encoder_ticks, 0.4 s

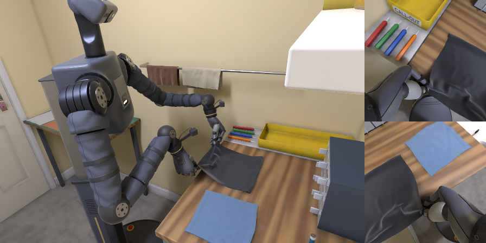R joints 7 22 -50 126 1 -99 152, 384 -55 170, 40 60 -70, 14 -79 -60, 0, tips 15 43 125, 22 51 126, 5 47 125, -12 47 122, -28 49 109. L joints 28 35 -39 97 55 -77 70, 494 128 170, -35 -62 -70, -77 -23 59, 0, tips 13 -48 123, 22 -52 126, 3 -52 126, -12 -47 122, -28 -49 109. Torso joints 830. Base. Camera 363 -815 768, -3 90 -44, 100 -1 -8
2130,2302,1477,3485,2059,925,3778,0,15,43,125,22,51,126,5,47,125,-12,47,122,-28,49,109,2371,2450,1605,3154,2675,1172,2847,0,13,-48,123,22,-52,126,3,-52,126,-12,-47,122,-28,-49,109,830,0,0,2048

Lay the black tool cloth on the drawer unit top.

2131,2301,1477,3486,2059,922,3778,0,21,81,102,18,25,113,5,36,119,-12,47,122,-28,49,109,2295,2342,1764,3154,2577,1066,2762,0,21,-82,101,18,-27,113,5,-39,119,-12,-48,122,-28,-50,109,829,0,0,2048
